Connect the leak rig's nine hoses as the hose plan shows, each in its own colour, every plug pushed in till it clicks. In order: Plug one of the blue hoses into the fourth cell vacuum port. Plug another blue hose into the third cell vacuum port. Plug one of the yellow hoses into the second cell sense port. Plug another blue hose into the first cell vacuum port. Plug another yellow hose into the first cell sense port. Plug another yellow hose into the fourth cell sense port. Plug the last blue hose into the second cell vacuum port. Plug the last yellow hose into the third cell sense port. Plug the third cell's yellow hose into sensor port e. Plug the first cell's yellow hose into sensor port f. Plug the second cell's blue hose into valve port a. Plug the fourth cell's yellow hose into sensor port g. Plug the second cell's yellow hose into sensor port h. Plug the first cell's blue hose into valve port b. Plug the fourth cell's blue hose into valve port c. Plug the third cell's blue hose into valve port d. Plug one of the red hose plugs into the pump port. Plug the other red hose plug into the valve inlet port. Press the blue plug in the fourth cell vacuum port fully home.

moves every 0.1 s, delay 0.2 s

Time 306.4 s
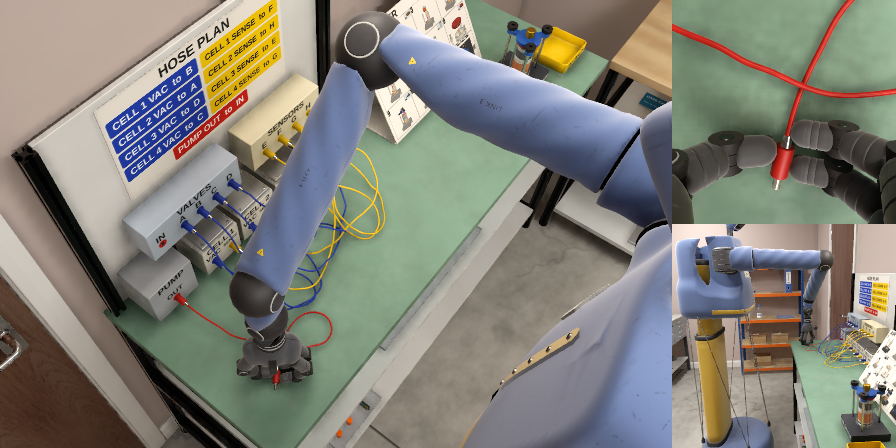C556 R472828377500600500599500511009t500482658i515514660m485515660e516675450

Ri500495500
Rt500502500i500499500m500499500
Rt500504498i500498498m500497499
Rt500507497i500497497m500495498
Ri500496498
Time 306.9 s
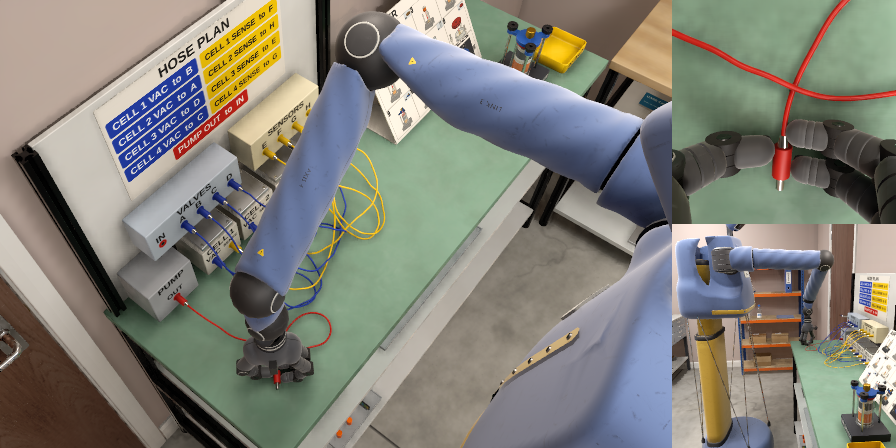C556 R472828377500600500599500511009t500481658i515511660m485516660e516675450

R500499499
R500489499500501500500
R500476499500503500500m500495499
R500461498500511501500
R500452498500521501500
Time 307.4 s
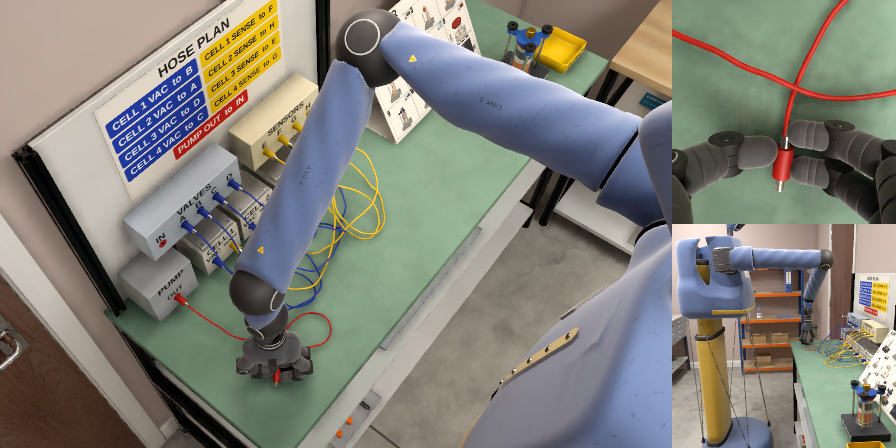C556 R471825377500600500600500510007t500483657i515511660m485516659e517674451

R500451499500526501500
R500454499500528501500
R500458499501529500500e507481507
R499461498501529500500e505482504
R497463499501529500500e506484505
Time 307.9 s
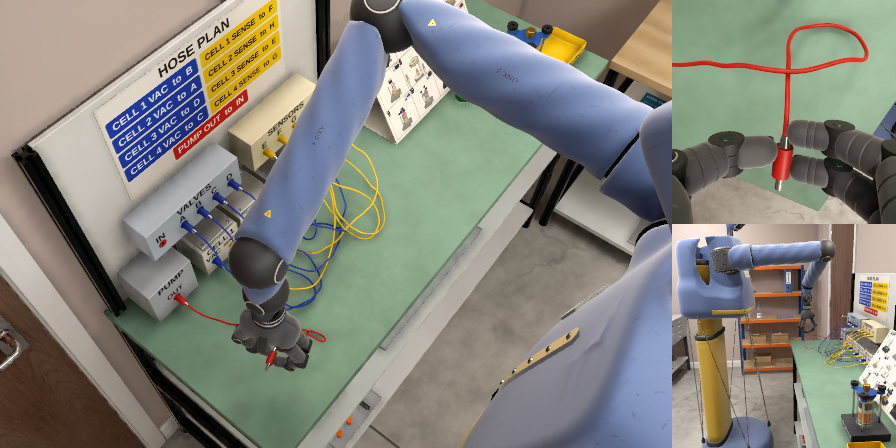C556 R471801378497600500595503468007t500483658i515511660m485515660e522662457

R495466503501529500500e505486503
R492468507501528500500e505486503
R488471509501528501500e504488502
R484476512501529500500e502481498
R481480516502529500500e499474492
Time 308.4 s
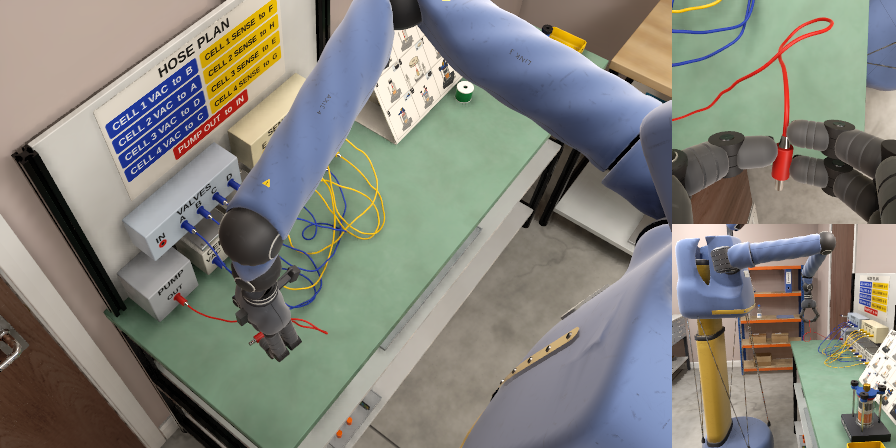C556 R469783380497600503568504427007t500483658i515511660m485515660e525653459

R478485519502528500500e498484493
R477490520502528500500e499496498
R476494521502528500500e496489492
R475497522502528500500e494491490
R473499523502528501500e494503494
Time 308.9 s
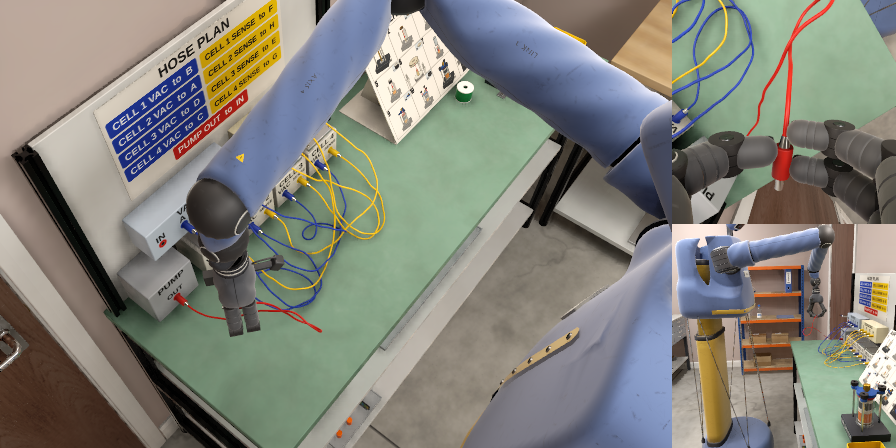C556 R458774390500600506515506401007t500483658i515511660m485515660e525644457

R472502525502529501500e493510495
R469504527502529500500e489500486
R467506528502528500500e487503484
R466508528502525500500e487514487
R467511528501520500500e486522488
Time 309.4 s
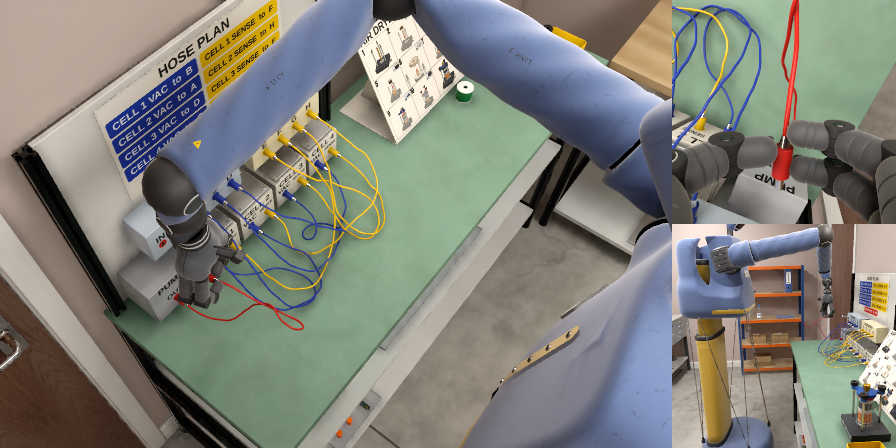C556 R442776405505600508462509408007t500483658i515511660m485515660e521643452

R471512524501512500500
R476512519501504501500
R483510513
R488508509
R494504504
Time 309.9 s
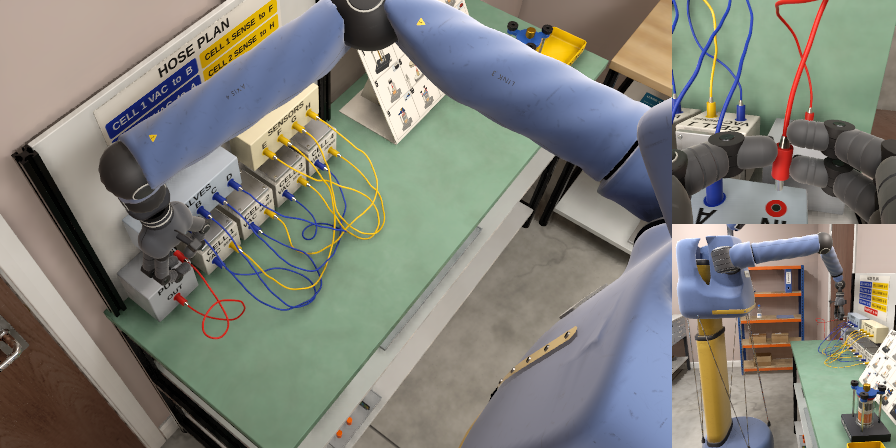C556 R426782418508599507440511421007t500483658i515511660m485515660e515651445

hold
hold
hold
hold
R498499502500498500500
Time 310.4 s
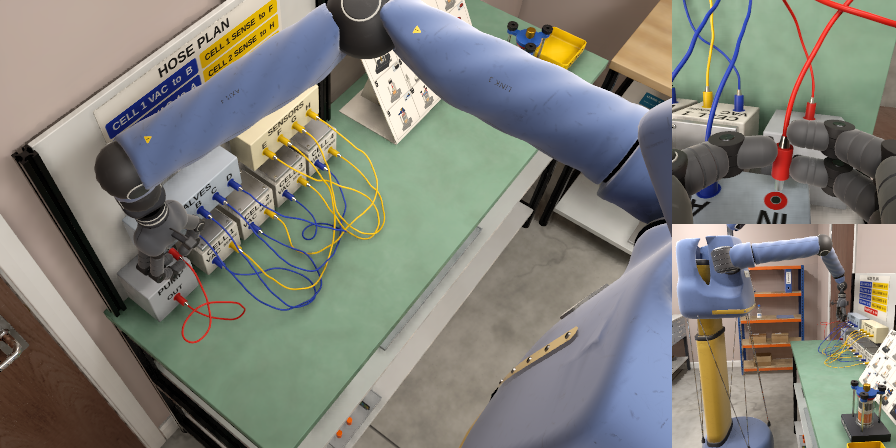C556 R424784420507599508441511420007t500483658i515511660m485515660e513653444

R496498505500497500500t500508497i500493497m500493497
R496498505t500508496
R496499503t500508496
R496499502t500508496i500492496m500492496
R497498502t500507497i500493497m500493497
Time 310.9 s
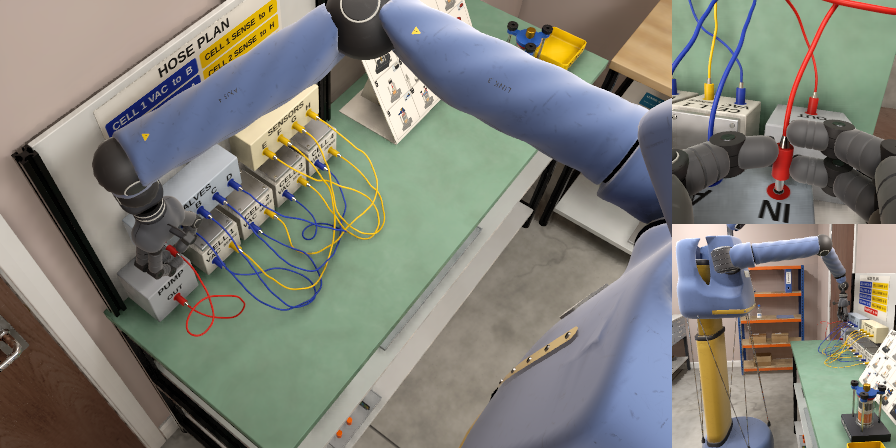C556 R422784422507599508443510419006t500484658i515511660m485515660e513653443

Rt500505498i500494497m500494497
R499499500t500506498m500493497
Rt500508497i500493496m500492496
Rt500509496i500492496
Rt500510495i500490495m500490495
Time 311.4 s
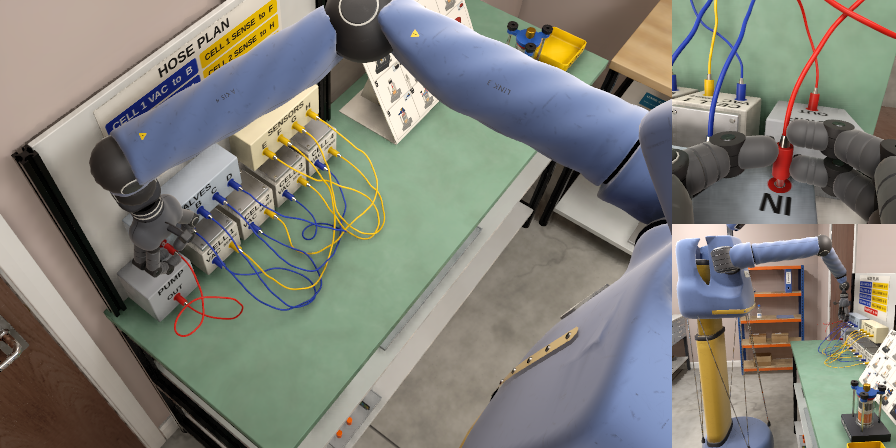C556 R421784423507599508443510419006t500484658i515511660m485515661e512654443

R498498500499500499500t500515491i500486492m500486492
R497498501499500498500t500516490i500485491m500485491
R495498503
R494498503i500485491m500485491
R494498504500499500500
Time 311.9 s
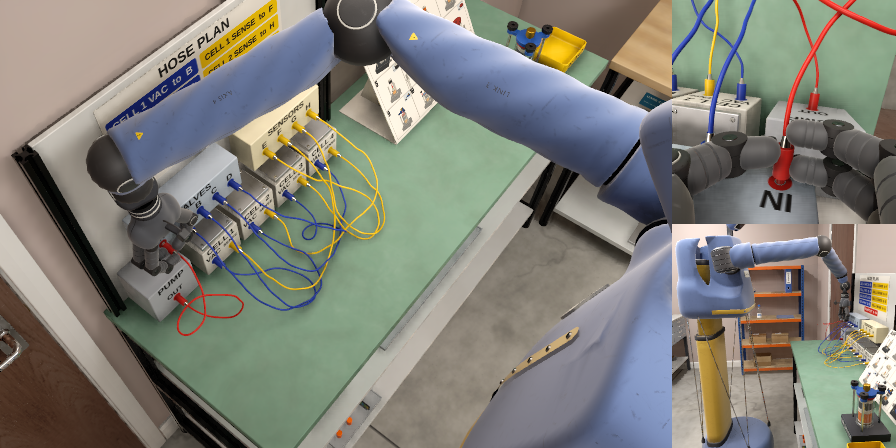C556 R420784424508599507443511418004t500486657i515511660m485515660e512654442

R494498505500498500500
R494499504500498500500
R496499502
hold
hold
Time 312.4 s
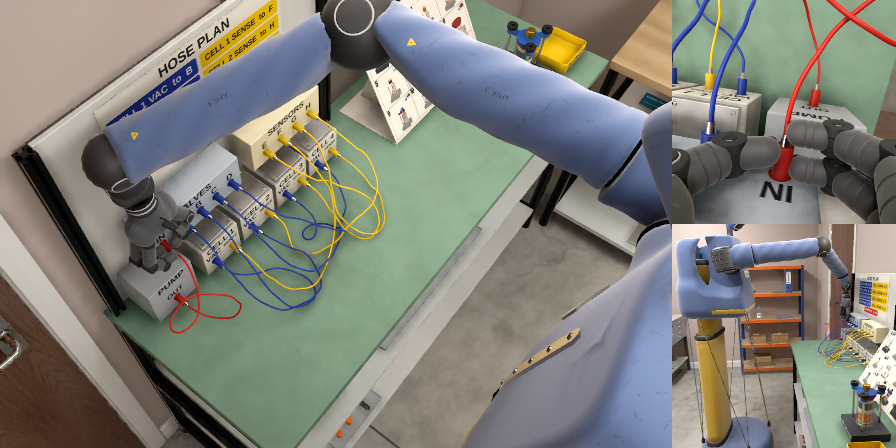C556 R419784425509599507445510417004t500486657i515511660m485514660e510655440

hold
R498498500t500515491m500486492
R499498499t500507496i500494495m500493495
R500498499t500492501i500510499m500508499
R500497499t500481503i500516500m500517500
R502488497t500478503i500516499m500519500
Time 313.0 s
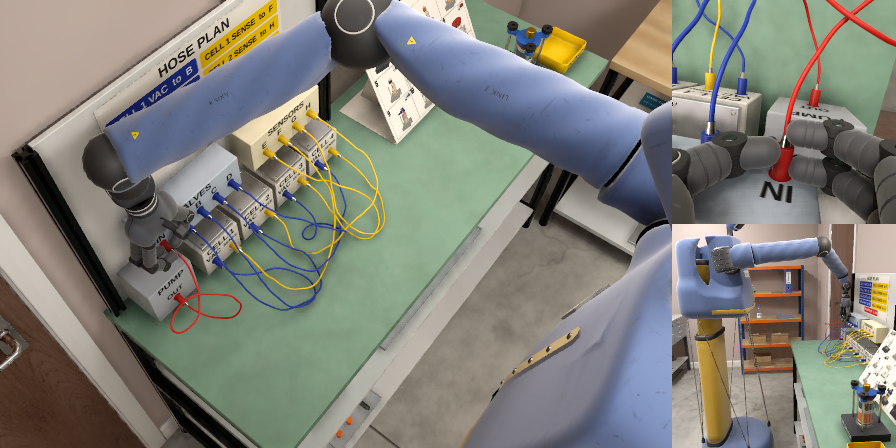C556 R419784425508599507445510417004t500485657i515511660m485514660e511655440

R507477493i500516501m500518501e504484502
R516466486500500501500t500494501m500510500e510475509
R524460483501500502500m500502500e517471516
R534459490502501505500t500501500m500498500e529468529
R542461500503501507500t500501498e539467538
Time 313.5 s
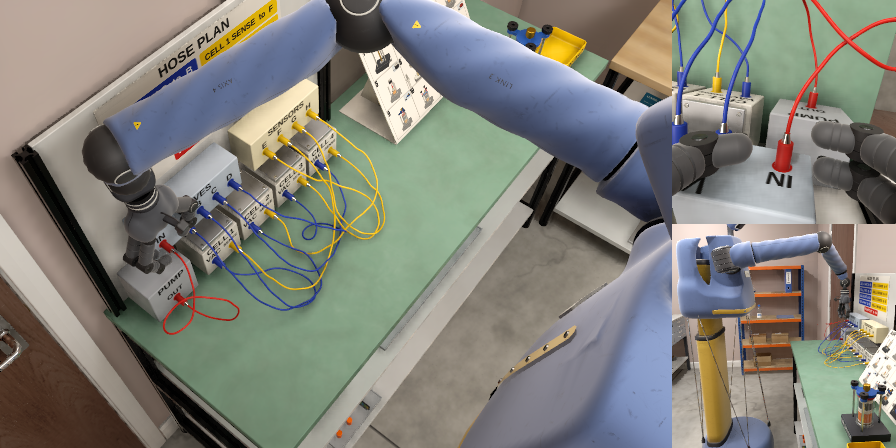C556 R422775422507599507445510417047t500464660i515531660m485536660e514647443

R547465513504501509500e549469545
R548469523504502511500e554474546
R547472527504502512500e558478545
R547473527505502512500e558480540
R545475526506501511500e556483534
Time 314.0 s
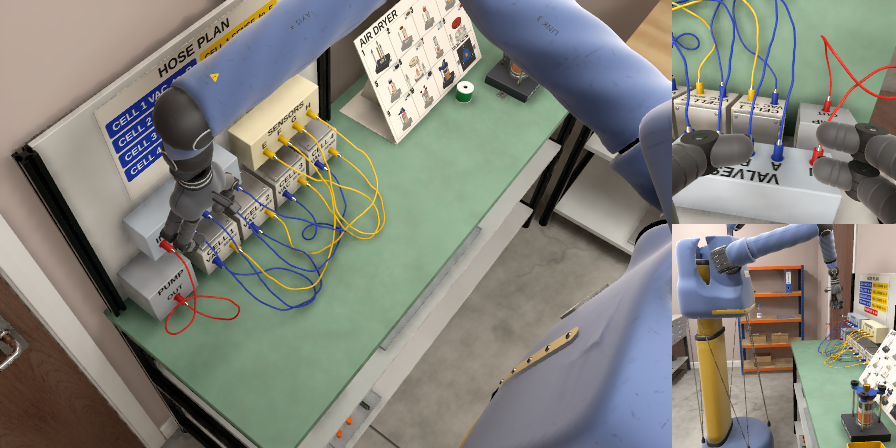C556 R443756426492599514442507419046t500465658i515533660m485534660e537629464

R543475526506501510500e556485530
R540477524505502509500e553488526
R535480520504501507500e547490521
R529483517503501505500e539493516
R524486514502501504500e534496513
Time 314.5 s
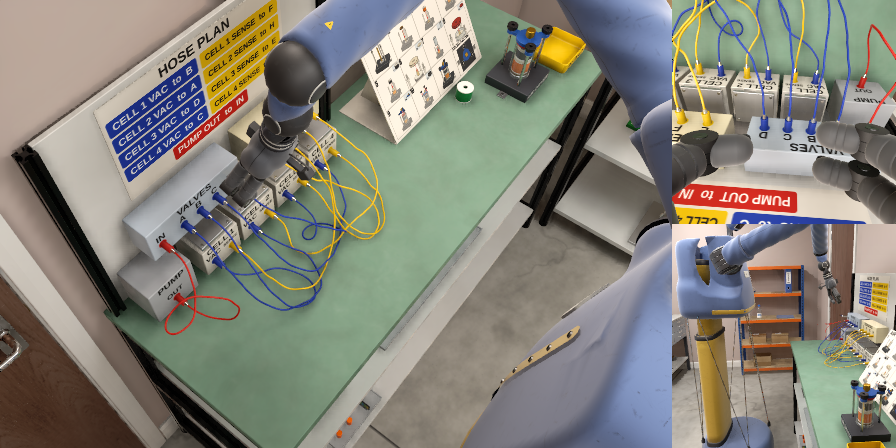C556 R467742441471593524439502421046t500465658i515533660m485534660e568618482

R518488511502501503500
R514491507
R507495502
hold
hold
